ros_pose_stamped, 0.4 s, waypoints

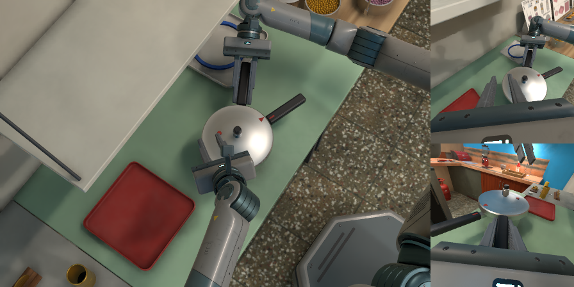R 647 -21 933, -47 79 -39, 86 51 0, 28. L 598 176 1076, 64 -46 -61, -58 -82 1, 32. Base. Camera 263 538 2251, 25 -29 -92, -79 -61 -3
right_pose: {position: {x: 0.6466, y: -0.0215, z: 0.9335}, orientation: {x: -0.415, y: -0.722, z: -0.274, w: 0.481}}
right_gripper: {position: 0.0279}
left_pose: {position: {x: 0.5979, y: 0.1760, z: 1.0757}, orientation: {x: 0.856, y: -0.269, z: 0.419, w: 0.137}}
left_gripper: {position: 0.0321}
base: {forward: 0.0000, left: 0.0000, turn_left: 0.000}

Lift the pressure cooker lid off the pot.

right_pose: {position: {x: 0.6438, y: -0.0275, z: 0.9721}, orientation: {x: -0.412, y: -0.719, z: -0.279, w: 0.486}}
right_gripper: {position: 0.0000}
left_pose: {position: {x: 0.5973, y: 0.1759, z: 1.0762}, orientation: {x: 0.856, y: -0.269, z: 0.419, w: 0.137}}
base: {forward: -0.0003, left: -0.0005, turn_left: 0.000}
